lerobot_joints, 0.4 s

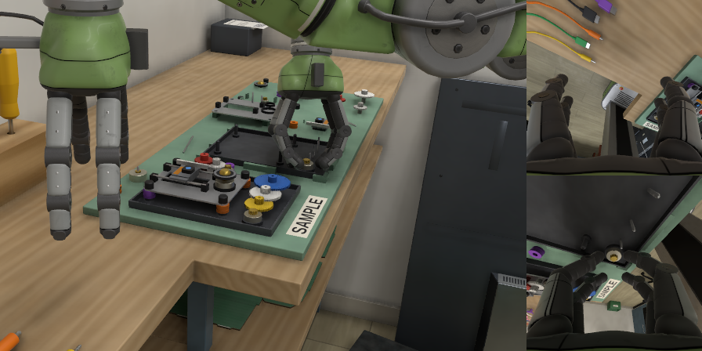R joints -22 -27 58 78 145 142 -57, 357 2 38, -16 30 -94, -87 -49 0, 27, tips 18 -21 147, 18 21 147, -18 19 146, -18 -19 146. L joints 30 -19 88 45 116 153 -153, 434 403 142, 0 0 -100, 51 -86 0, 126, tips 18 74 147, 18 -74 147, -18 -74 147, -18 74 147. Torso joints 740. Base. Camera 120 814 374, 32 -86 -40, -92 -38 6
{"right_j1.pos": -21.5, "right_j2.pos": -27.4, "right_j3.pos": 58.1, "right_j4.pos": 78.2, "right_j5.pos": 145.1, "right_j6.pos": 142.4, "right_j7.pos": -56.9, "right_grip.pos": 21, "right_thumb_x.pos": 18.4, "right_thumb_y.pos": -21.5, "right_thumb_z.pos": 146.8, "right_index_x.pos": 18.4, "right_index_y.pos": 21.4, "right_index_z.pos": 146.7, "right_middle_x.pos": -18.4, "right_middle_y.pos": 19.1, "right_middle_z.pos": 146.0, "right_ring_x.pos": -18.4, "right_ring_y.pos": -18.9, "right_ring_z.pos": 146.1, "left_j1.pos": 30.3, "left_j2.pos": -19.0, "left_j3.pos": 88.2, "left_j4.pos": 45.3, "left_j5.pos": 116.2, "left_j6.pos": 152.6, "left_j7.pos": -153.5, "left_grip.pos": 100, "left_thumb_x.pos": 18.4, "left_thumb_y.pos": 74.0, "left_thumb_z.pos": 146.6, "left_index_x.pos": 18.4, "left_index_y.pos": -74.1, "left_index_z.pos": 146.5, "left_middle_x.pos": -18.4, "left_middle_y.pos": -74.1, "left_middle_z.pos": 146.5, "left_ring_x.pos": -18.4, "left_ring_y.pos": 74.1, "left_ring_z.pos": 146.5, "t1.pos": 740.2, "forward.pos": 0.0, "left.pos": 0.0, "turn_left.pos": 0.0}

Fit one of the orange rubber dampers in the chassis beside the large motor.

{"right_j1.pos": -23.9, "right_j2.pos": -23.2, "right_j3.pos": 60.8, "right_j4.pos": 77.1, "right_j5.pos": 140.8, "right_j6.pos": 147.2, "right_j7.pos": -49.4, "right_grip.pos": 18, "right_thumb_x.pos": 18.4, "right_thumb_y.pos": -19.4, "right_thumb_z.pos": 146.8, "right_index_x.pos": 18.4, "right_index_y.pos": 19.3, "right_index_z.pos": 146.7, "right_middle_x.pos": -18.4, "right_middle_y.pos": 19.3, "right_middle_z.pos": 147.1, "right_ring_x.pos": -18.4, "right_ring_y.pos": -19.7, "right_ring_z.pos": 146.9, "left_j1.pos": 30.3, "left_j2.pos": -18.7, "left_j3.pos": 88.0, "left_j4.pos": 45.2, "left_j5.pos": 116.2, "left_j6.pos": 152.5, "left_j7.pos": -153.4, "left_grip.pos": 100, "left_thumb_x.pos": 18.4, "left_thumb_y.pos": 74.0, "left_thumb_z.pos": 146.6, "left_index_x.pos": 18.4, "left_index_y.pos": -74.1, "left_index_z.pos": 146.5, "left_middle_x.pos": -18.4, "left_middle_y.pos": -74.1, "left_middle_z.pos": 146.5, "left_ring_x.pos": -18.4, "left_ring_y.pos": 74.1, "left_ring_z.pos": 146.5, "t1.pos": 740.2, "forward.pos": 0.0, "left.pos": 0.1, "turn_left.pos": 0.0}
